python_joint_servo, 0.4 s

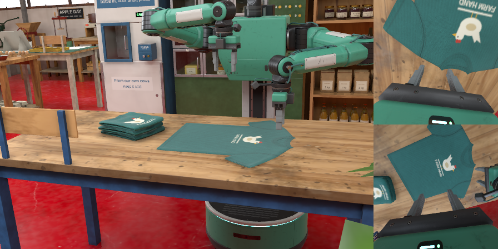R joints 106 19 -90 89 -75 95 -100, 586 -21 293, 0 0 -100, 17 99 0, 60. L joints 86 37 -90 89 87 -87 -39, 650 195 104, 0 0 -100, -100 1 0, 59. Torso joints 596. Base. Camera 2070 340 532, -90 -32 -29, -32 95 -5
right.servo_j([1.857, 0.333, -1.576, 1.551, -1.305, 1.663, -1.739])
right.gripper.move(0.060)
left.servo_j([1.505, 0.641, -1.577, 1.548, 1.517, -1.521, -0.674])
left.gripper.move(0.059)
torso.move(0.596)
base.move(0.000, 0.000, 0.000)

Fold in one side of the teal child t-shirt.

right.servo_j([1.820, 0.413, -1.619, 1.593, -1.346, 1.618, -1.563])
left.servo_j([1.487, 0.637, -1.582, 1.543, 1.503, -1.505, -0.674])
